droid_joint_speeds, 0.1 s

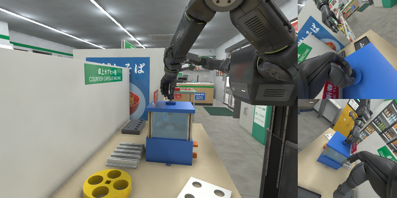R joints 125 77 -112 116 125 -68 -40, 413 -251 1106, 0 0 -100, 26 97 0, 81, tips 13 -11 103, 20 89 104, 5 90 105, -8 33 55, -18 32 50. L joints 131 29 -131 118 126 -23 -13, 425 8 1048, 0 0 -100, -25 97 0, 25, tips 12 -21 104, 18 -59 106, 4 -59 105, -11 -53 102, -23 -54 92. Torso joints 730. Base. Camera 414 775 1142, 15 -98 -14, -99 -15 1

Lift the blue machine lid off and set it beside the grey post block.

[0.04, -0.09, -0.03, 0.38, -0.44, 0.46, 1.00, 0.09, 0.001, 0.054, 0.005, 0.000, -0.070, 0.005, 0.000, -0.055, 0.000, 0.000, 0.000, 0.000, 0.000, 0.000, 0.000, 0.12, 0.19, 0.26, -0.06, 0.18, -0.40, -0.08, 0.88, 0.000, 0.000, 0.000, 0.000, 0.000, 0.000, 0.000, 0.000, 0.000, 0.000, 0.000, 0.000, 0.000, 0.000, 0.000, 0.000, 0.000, 0.000, 0.00]
